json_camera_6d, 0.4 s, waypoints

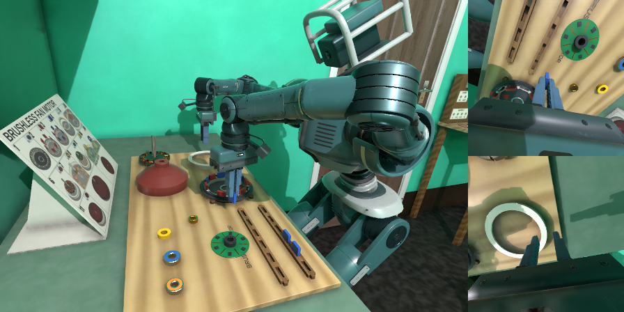R -118 -67 1082, -4 93 37, -30 -37 88, 28. L -4 88 682, -5 93 38, -83 18 -53, 6. Base. Camera 431, 5 -92 -38
{"right": {"position": [-0.118, -0.067, 1.082], "rotation": [-0.952, 0.078, -0.297, -0.304, -0.369, 0.878], "gripper": 0.028}, "left": {"position": [-0.004, 0.088, 0.682], "rotation": [0.560, 0.336, -0.757, -0.827, 0.176, -0.533], "gripper": 0.006}, "base": [0.000, 0.000, 0.000]}

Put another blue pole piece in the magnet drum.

{"right": {"position": [-0.118, -0.067, 1.082], "rotation": [-0.952, 0.078, -0.297, -0.305, -0.368, 0.879], "gripper": 0.028}, "left": {"position": [-0.051, 0.058, 0.751], "rotation": [0.694, 0.302, -0.654, -0.718, 0.230, -0.657], "gripper": 0.000}, "base": [0.000, 0.000, 0.000]}
